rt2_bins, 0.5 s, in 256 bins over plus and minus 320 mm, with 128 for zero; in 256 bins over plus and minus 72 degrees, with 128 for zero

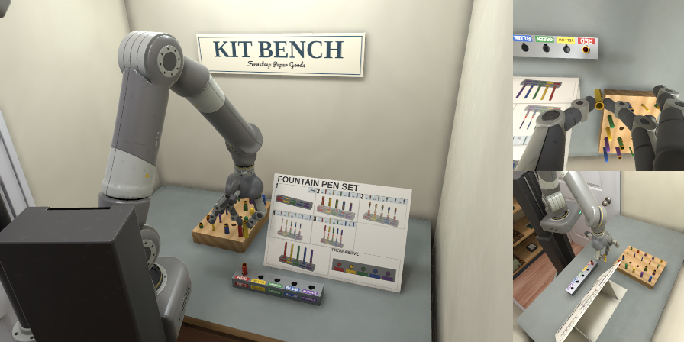R 442 -204 163, 3 7 -100, 30 95 7, 10, tips 0 -17 176, 30 101 174, 0 17 177, -30 98 175. Base. Camera -603 -365 875, 89 10 -45, 8 -100 -6

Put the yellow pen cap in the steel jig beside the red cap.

0 88 110 114 129 128 183 255 128 128 128 128 127 129 128 128 128 128 127 128 128 128 128
